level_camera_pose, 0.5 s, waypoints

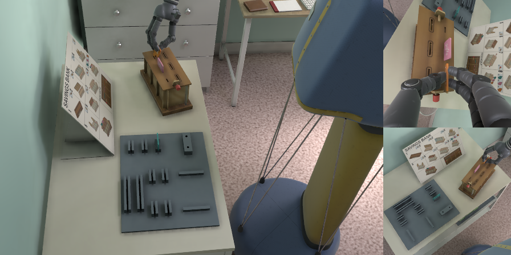R -70 1131 1518, -25 81 -53, -84 -45 -31, 0, tips 0 -11 175, 15 9 178, -15 9 177. Camera 2110, 4 73 69, 100 -6 0
R482783629475581447416455469000t500500500i500500500m500500500

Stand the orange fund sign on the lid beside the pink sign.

R483784629475581446416455471000t500528484i500477488m500479490
